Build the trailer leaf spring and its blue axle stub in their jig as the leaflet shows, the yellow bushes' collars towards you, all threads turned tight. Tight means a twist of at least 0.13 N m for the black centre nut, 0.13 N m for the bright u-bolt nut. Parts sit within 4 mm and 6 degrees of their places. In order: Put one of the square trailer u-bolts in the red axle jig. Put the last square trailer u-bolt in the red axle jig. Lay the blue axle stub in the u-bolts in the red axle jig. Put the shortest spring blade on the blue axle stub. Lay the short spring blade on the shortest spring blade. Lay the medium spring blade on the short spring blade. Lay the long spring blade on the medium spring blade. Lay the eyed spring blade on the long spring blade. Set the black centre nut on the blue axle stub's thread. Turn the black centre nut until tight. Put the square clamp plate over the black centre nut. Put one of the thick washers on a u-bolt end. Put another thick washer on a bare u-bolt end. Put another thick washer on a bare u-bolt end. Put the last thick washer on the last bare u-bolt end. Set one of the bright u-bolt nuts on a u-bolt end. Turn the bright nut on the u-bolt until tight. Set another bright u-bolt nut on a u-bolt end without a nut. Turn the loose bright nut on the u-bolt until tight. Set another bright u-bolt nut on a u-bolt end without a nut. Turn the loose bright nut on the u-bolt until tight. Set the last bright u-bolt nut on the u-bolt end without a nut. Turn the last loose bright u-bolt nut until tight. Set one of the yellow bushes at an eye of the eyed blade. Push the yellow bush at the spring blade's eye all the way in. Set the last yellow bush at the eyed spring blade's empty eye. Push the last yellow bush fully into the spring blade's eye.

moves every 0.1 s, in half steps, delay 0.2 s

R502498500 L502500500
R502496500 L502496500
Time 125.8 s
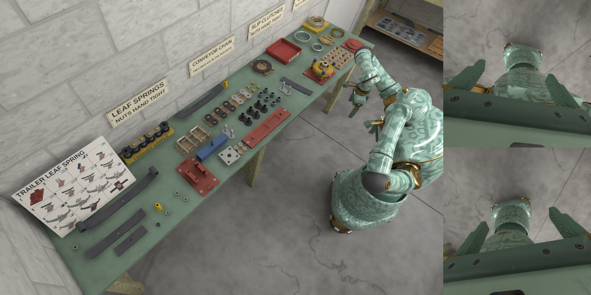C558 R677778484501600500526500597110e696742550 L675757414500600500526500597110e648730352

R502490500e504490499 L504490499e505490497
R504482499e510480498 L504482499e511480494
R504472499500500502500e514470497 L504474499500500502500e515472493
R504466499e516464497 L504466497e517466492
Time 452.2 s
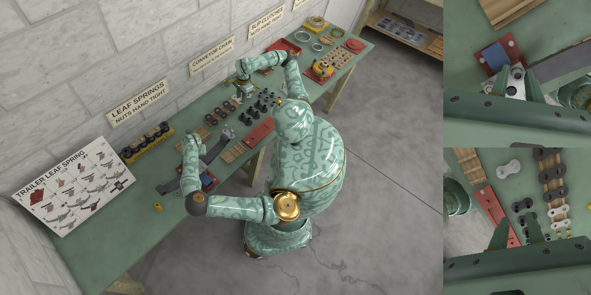C558 R526761482499600498441501581031e585726520 L470789413499597525600499506028e481727327

L502500498475500499500
L501502496469500498500
L501500496473500500500
L502500498484500499500
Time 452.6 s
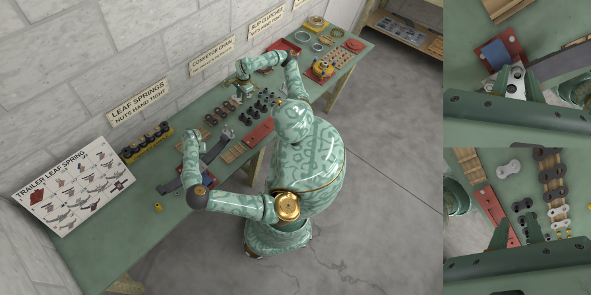C558 R526761482499600498441501581031e585726520 L470790413500600509600500506028e482723336

L500500498492500500500
hold
hold
hold
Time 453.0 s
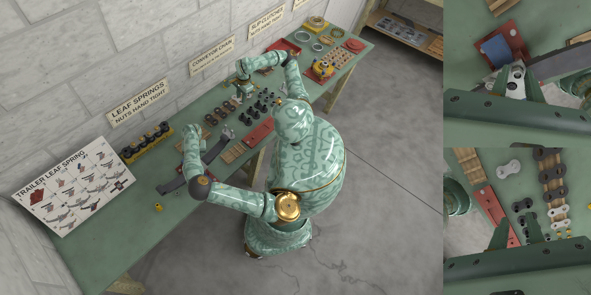C558 R526761482499600498441501581031e585726520 L470790413501600501600499506028e483722341

L502498498500548502472
L504500497500598502500
L502500498500620502500
L500500498498620502500
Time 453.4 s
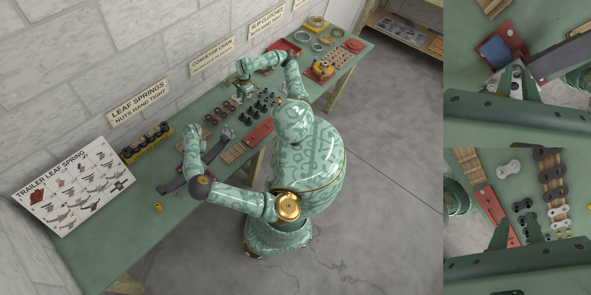C558 R526761482499600498441501581031e585726520 L471790412500600501596500473018e483721340

L500500498498620502500
L498500498500622502500
L498500498500622502500
L498500500498622502500
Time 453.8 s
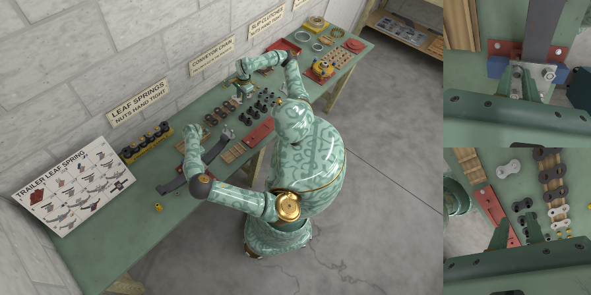C558 R526761482499600498441501581031e585726520 L471790412501600501541501409018e483720341

L498500500500622502500
L498500500500622502500
L498500500500622502500
L498500502500620502500
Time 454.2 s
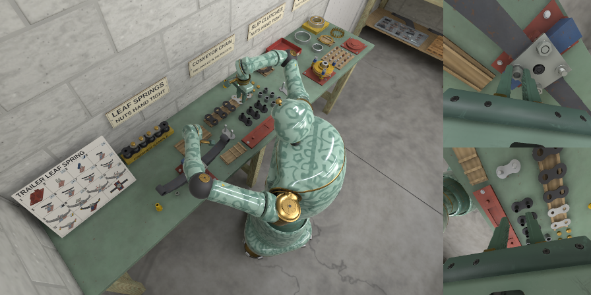C558 R526761482499600498441501581031e585726520 L471790412501600501457501410018e484719341

L498500502500620502500
L498500502500622502500
L498500502502622502500
L498500502502622502500
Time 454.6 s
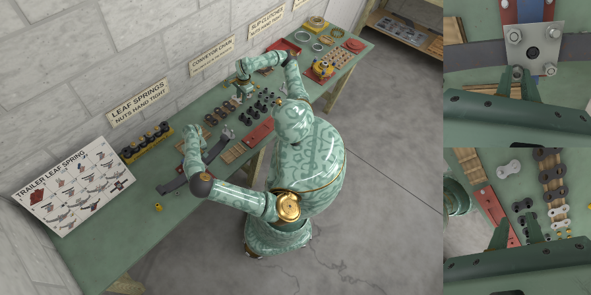C558 R526761482499600498441501581031e585726520 L471791412501600500403501475018e484718342

L499500504500622502500
L501500504500622502500
L501500504502622502500
L500500502502622500500
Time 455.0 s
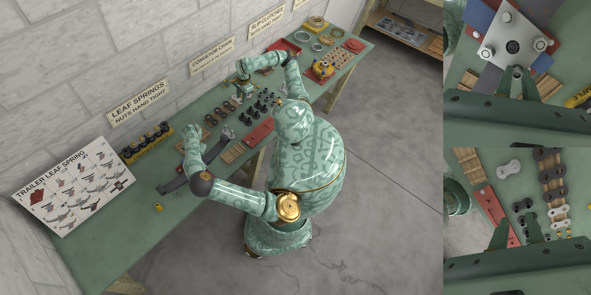C558 R526761482499600498441501581031e585726520 L471791412500600500419500558018e484717342

L500500502502620500500
L502500502500620502500
L502500502500622502500
L502500502500614500500
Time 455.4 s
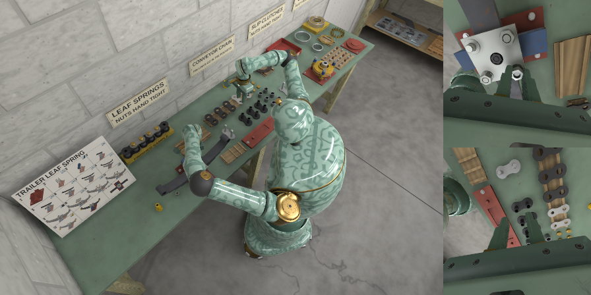C558 R526761482499600498441501581031e585726520 L470791412500600500492500600018e485716342

L502500502500572500500
L502500500500520500511
L502498500502458500500
L502498500502408500500
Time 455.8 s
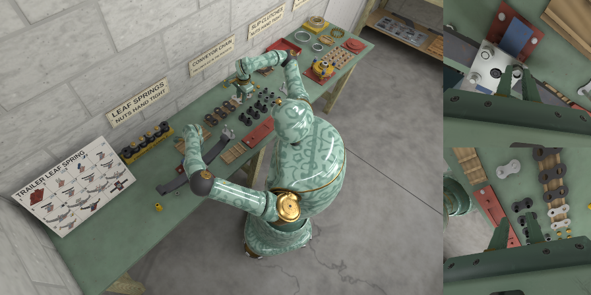C558 R526761482499600498441501581031e585726520 L471791412500600501543500590023e485716342

L500498500500384500500
L500500500500378500500
L500500500500378500500
L502500498502378500500
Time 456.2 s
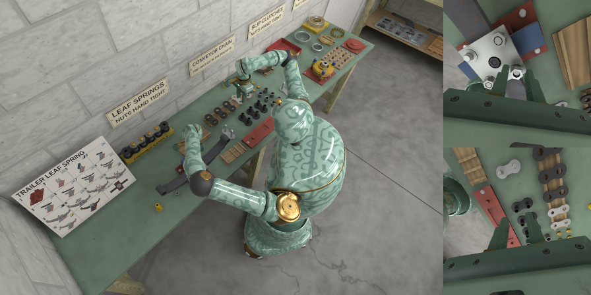C558 R526761482499600498441501581031e585726520 L471791412500600501471499596029e485717342

L502500498502378500500
L502500500500380500500
L500498500500380500500e502496500
L500498500500378500500
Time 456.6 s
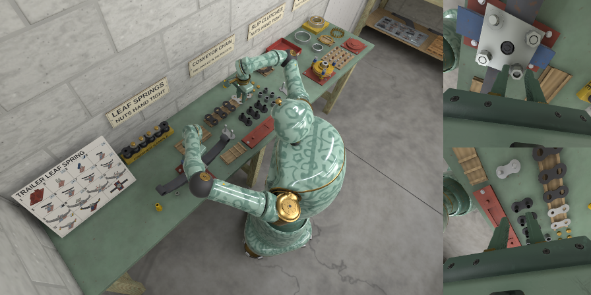C558 R526761482499600498441501581031e585726520 L471791412500600501408500539029e484718342

L502498500502378500500
L502500500502380500500
L500498500500380500500
L500498500500378500500
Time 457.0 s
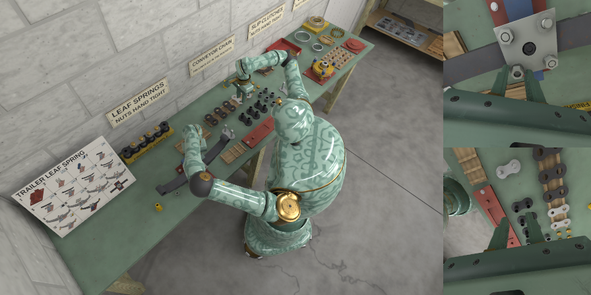C558 R526761482499600498441501581031e585726520 L471791412500600501411501455029e484718341

L502500500500378500500
L502500498500378500500
L502500498500380500500
L500498500500380500500
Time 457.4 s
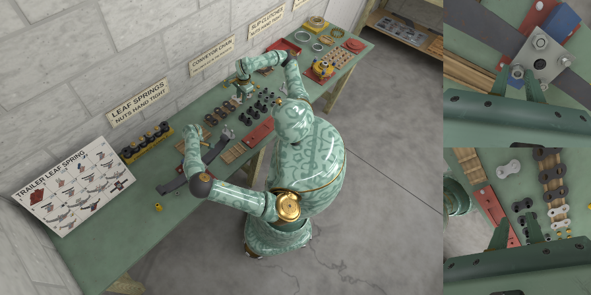C558 R526761482499600498441501581031e585726520 L471791412500600501478501402029e484719341

L500498500502378500500
L502500500502378500500
L502500500500380500500
L502498500500380500500
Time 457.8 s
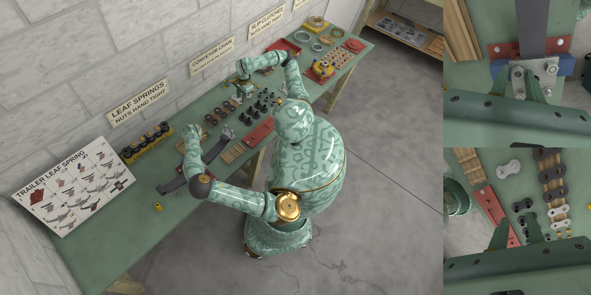C558 R526761482499600498441501581031e585726520 L471791412500600501561501420029e483721340

L502498500500378500500
L500500500500386500500
L500500500500428500500
L502498500502472500500
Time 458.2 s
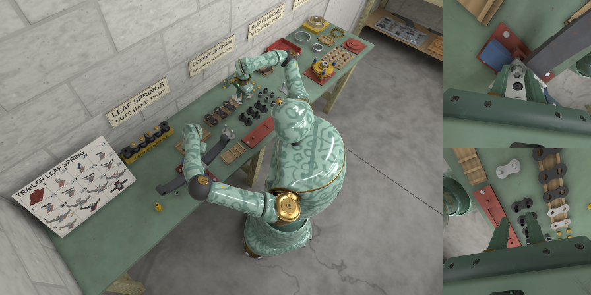C558 R526761482499600498441501581031e585726520 L471791412500600501600500493029e483722340

hold
L500500498500500500500
hold
hold
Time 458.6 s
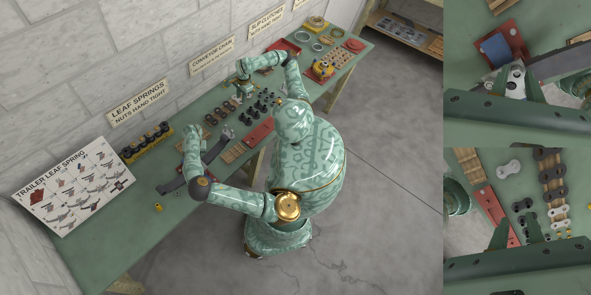C558 R526761482499600498441501581031e585726520 L471791412500600501600500506029e483723340

L502498500500548500471
L502498500500598498500
L500498500500620500500
L500498500500620500500
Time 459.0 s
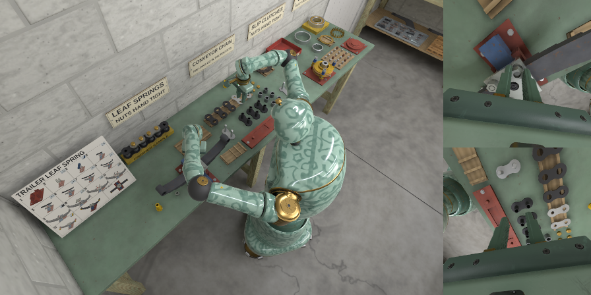C558 R526761482499600498441501581031e585726520 L471791412500600501596500473018e483722340

L500498500500622500500
L500498500500622500500
L500498500500622502500
L500498500500622502500
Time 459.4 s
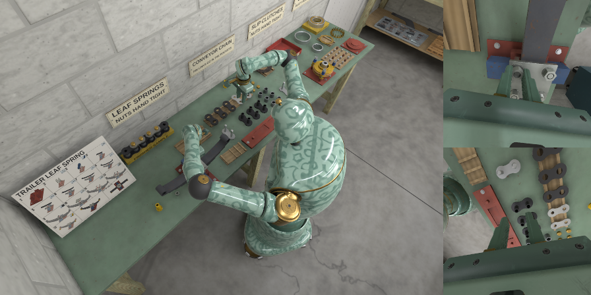C558 R526761482499600498441501581031e585726520 L471791412501600501541500409018e483721341

L500498500502622502500
L500498502502620500500
L500498502500620502500
L500498502502622502500
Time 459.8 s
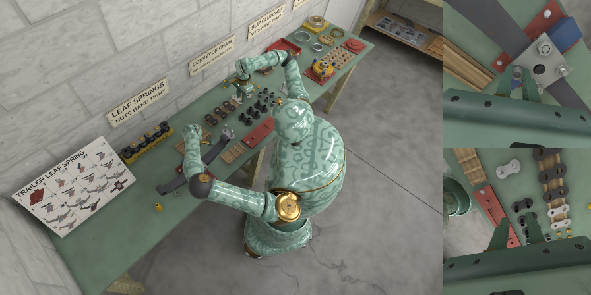C558 R526761482499600498441501581031e585726520 L471791412501600500457501410018e484719341

L500498502502622500500
L500498502500622500500
L500498502502622500500
L500498502502620500500
